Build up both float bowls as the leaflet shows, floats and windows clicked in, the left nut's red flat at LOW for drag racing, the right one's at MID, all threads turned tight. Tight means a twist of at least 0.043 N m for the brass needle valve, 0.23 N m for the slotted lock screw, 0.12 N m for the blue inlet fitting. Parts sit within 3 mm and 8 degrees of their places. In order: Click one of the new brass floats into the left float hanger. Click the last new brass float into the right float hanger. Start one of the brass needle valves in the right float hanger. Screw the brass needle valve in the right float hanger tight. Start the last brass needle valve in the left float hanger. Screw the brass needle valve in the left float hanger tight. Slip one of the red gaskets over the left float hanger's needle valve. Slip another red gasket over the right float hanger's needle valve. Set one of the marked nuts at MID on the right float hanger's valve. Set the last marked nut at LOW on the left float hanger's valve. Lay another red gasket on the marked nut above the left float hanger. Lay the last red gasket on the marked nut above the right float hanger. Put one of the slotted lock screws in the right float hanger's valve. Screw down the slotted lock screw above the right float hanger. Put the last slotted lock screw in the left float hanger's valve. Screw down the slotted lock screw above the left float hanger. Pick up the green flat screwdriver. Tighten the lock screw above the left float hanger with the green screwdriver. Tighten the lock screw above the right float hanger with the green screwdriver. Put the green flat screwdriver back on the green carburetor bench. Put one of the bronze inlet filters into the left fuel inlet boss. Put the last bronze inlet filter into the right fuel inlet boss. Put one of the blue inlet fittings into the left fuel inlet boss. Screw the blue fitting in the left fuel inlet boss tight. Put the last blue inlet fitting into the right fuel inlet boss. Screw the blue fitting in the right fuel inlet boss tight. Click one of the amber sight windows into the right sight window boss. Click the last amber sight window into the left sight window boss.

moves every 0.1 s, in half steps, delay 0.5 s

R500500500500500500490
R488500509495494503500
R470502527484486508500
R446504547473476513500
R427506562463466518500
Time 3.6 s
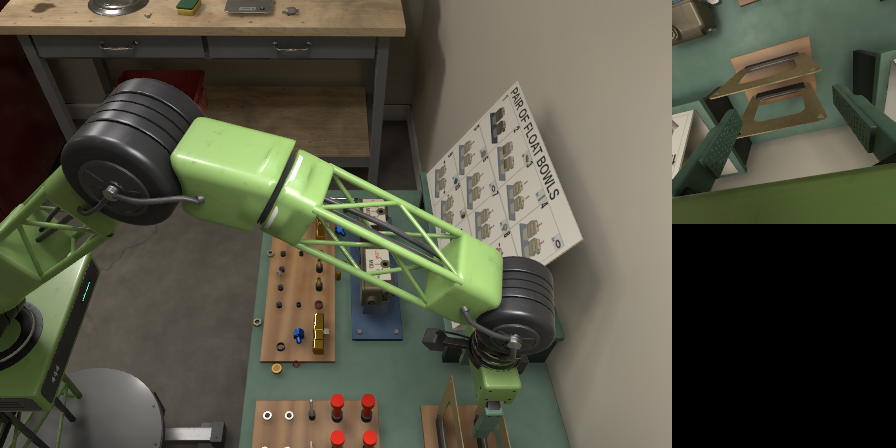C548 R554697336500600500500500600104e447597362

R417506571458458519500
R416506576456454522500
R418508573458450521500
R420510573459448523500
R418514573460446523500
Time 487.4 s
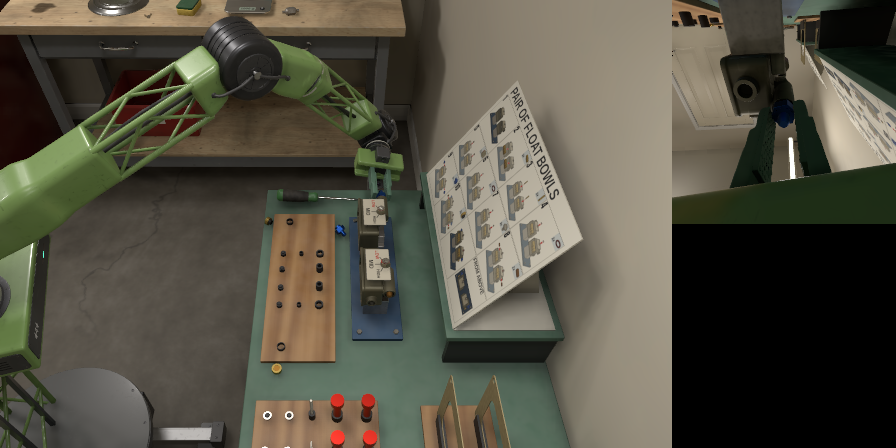C548 R528718461500500400599511500022e456639480

hold
R500500500500500500500
hold
R500500502
hold
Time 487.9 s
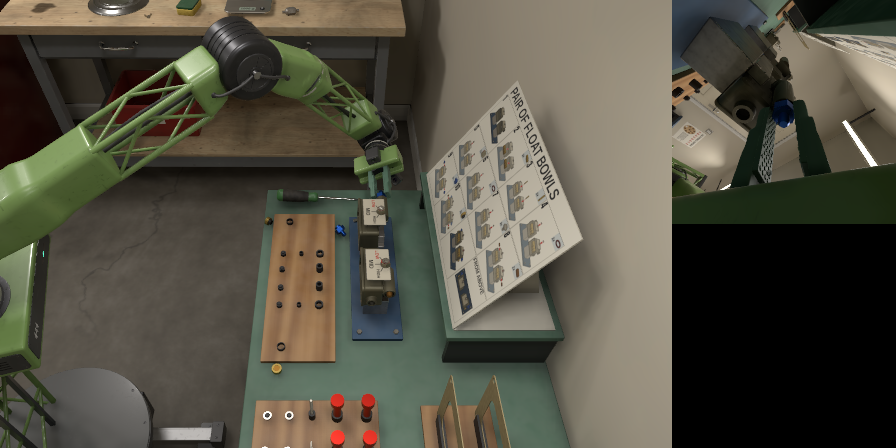C548 R528718461500500400590457500022e456639480

R500500500
hold
hold
hold
R500500502500500500511
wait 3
R500500498500500502500
R500500498499500526500
R500502498501500556500
R500502500500500570500
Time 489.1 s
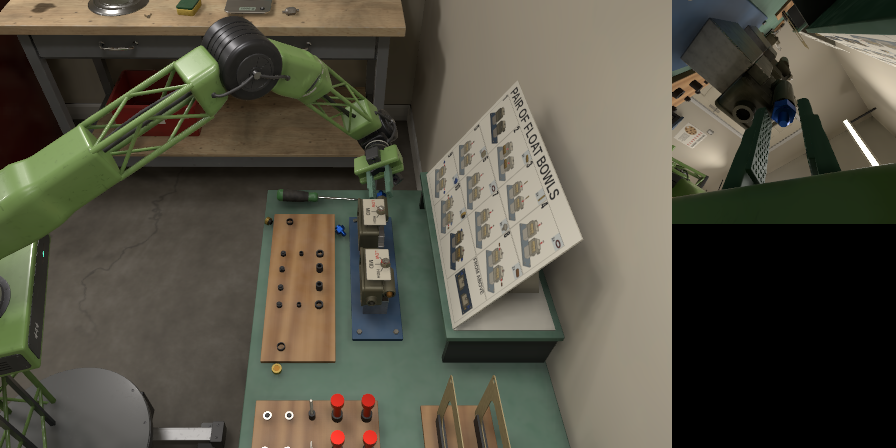C548 R528718461500500400590456500033e456639480

R500500500500500574500
R500500500500500578500
R500500500500500580500
R500500500500502578500
R500500500500502578500
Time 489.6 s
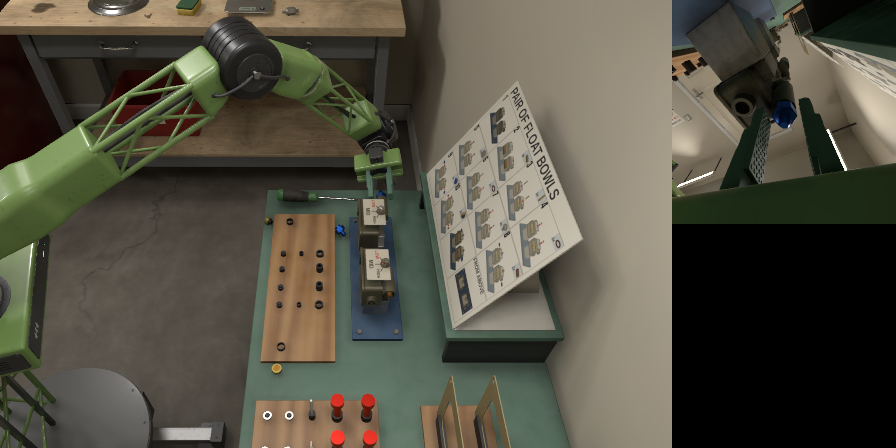C548 R528718461500500400599484500033e456639480

R500502500500500580500
R498500500500500580500
R500500500500500580500
R500500500500500580500
R500500500500500580500
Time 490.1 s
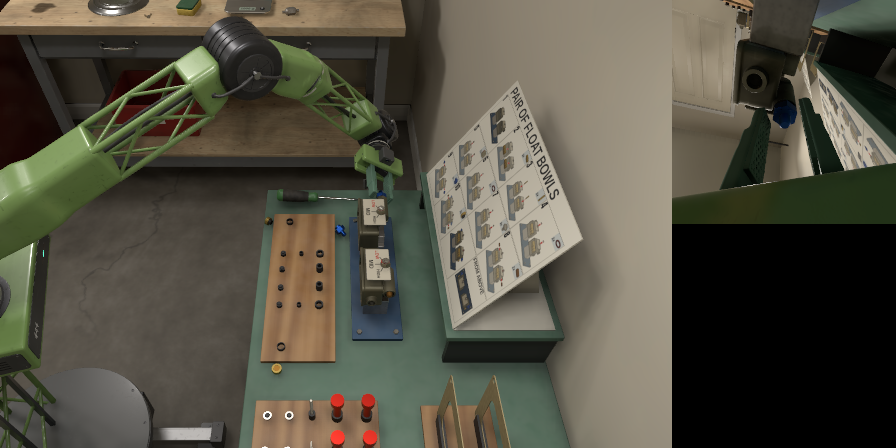C548 R528718461499500400583556500033e456639480

R500500500500500580500
R500500500500500578500
R500500500500500578500
R500500500500500580500
R500500500500500580500
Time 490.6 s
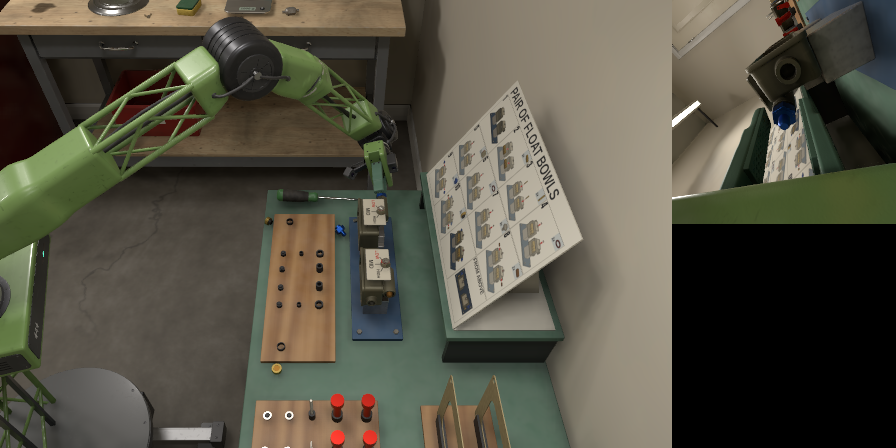C548 R528718461500500400528596500033e456639480

R500500500500500580500
R500500500500500580500
R500500500500500580500
R500500500500500580500
R500500500500500578500
